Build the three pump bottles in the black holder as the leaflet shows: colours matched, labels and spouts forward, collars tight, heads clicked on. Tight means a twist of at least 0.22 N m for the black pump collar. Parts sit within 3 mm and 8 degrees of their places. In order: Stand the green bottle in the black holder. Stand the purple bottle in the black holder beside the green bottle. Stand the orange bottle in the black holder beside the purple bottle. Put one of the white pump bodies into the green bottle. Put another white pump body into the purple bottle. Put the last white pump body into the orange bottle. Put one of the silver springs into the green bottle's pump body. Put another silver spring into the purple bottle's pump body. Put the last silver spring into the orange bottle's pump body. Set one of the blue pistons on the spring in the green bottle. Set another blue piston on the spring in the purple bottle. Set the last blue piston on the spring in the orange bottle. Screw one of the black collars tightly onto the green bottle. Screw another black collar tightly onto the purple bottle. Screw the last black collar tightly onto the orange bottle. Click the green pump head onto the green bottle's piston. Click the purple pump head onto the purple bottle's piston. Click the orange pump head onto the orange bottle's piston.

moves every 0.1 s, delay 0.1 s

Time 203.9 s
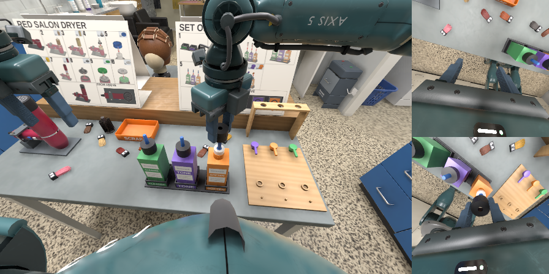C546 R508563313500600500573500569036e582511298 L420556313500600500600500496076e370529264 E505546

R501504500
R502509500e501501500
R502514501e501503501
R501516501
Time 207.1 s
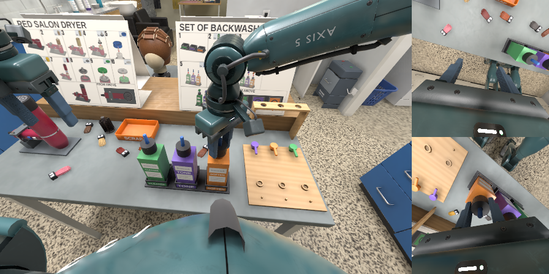C546 R509578313499600499419498441036e575495292 L420556313500600500600500497076e370529264 E505546

R501499501502560499500
R501499501502560498500e480478485
R501500501501561498500
R501500501501561499500
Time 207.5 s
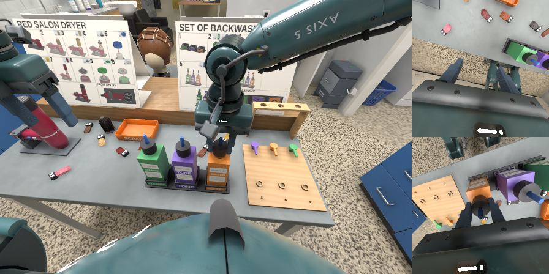C546 R509578313499600500403499525036e570487287 L420556313500600500600500497076e370529264 E505546

R501499501501560499500
R501499501501556499500
R501499501502536500500
R500500501502513500500
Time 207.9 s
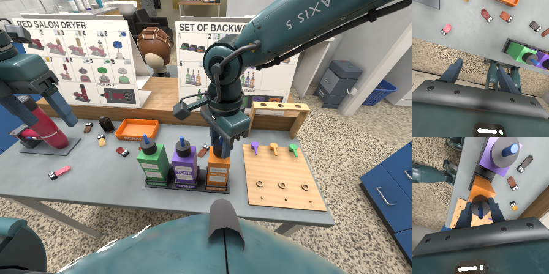C546 R509578313500600499457501590036e561480281 L420556313500600500600500497076e370529264 E505546

hold
hold
R500500501501499500511
hold
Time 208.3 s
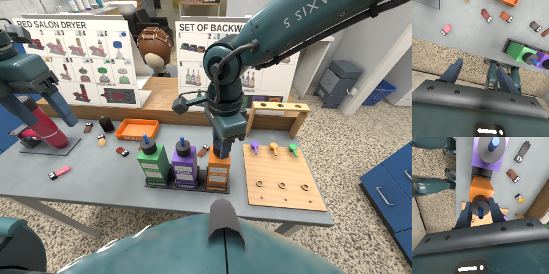C546 R509578313500600499468501595036e560479280 L420556313500600500600500497076e370529264 E505546

hold
R500500500501500500500
R500500500500496500500
R500500499500475500500
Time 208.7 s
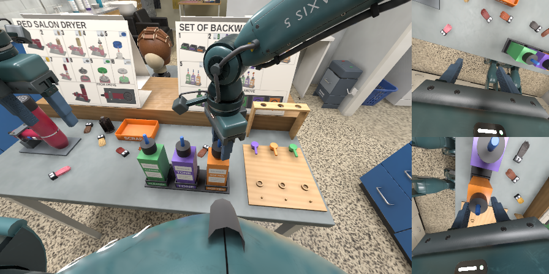C546 R509578313500600500468500595047e560479280 L420556313500600500600500496076e370529264 E505546

R499500499499452500500
R499501499499442500500
R500501500499440500500
R500500500500439499500e516516513
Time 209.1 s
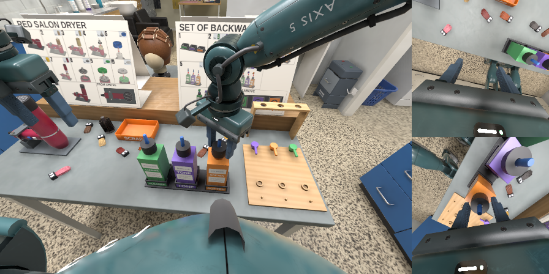C546 R509578313500600500421500562047e566484284 L420556313500600500600500497076e370529264 E505546

R500500500500439500500
R499501499499440500500
R500501500499440500500e511517510
R499500500499440499500
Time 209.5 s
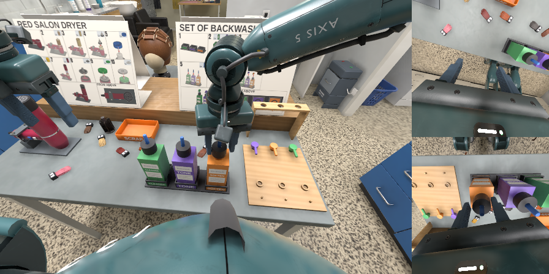C546 R509578313500600500403500477047e573492290 L420556313500600500600500497076e370529264 E505546

R499500499499440499500
R500500500499439500500
R500500500499440500500
R500500500499440500500e506514506
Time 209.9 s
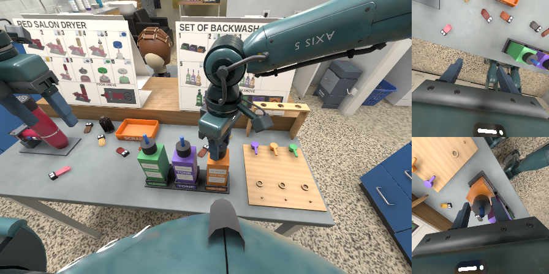C546 R509578313500600500457500410047e577499294 L420556313500600500600500497076e370529264 E505546

R499500500499439500500
R499500500499439500500
R500501500499440500500e505514506
R500500500499440500500
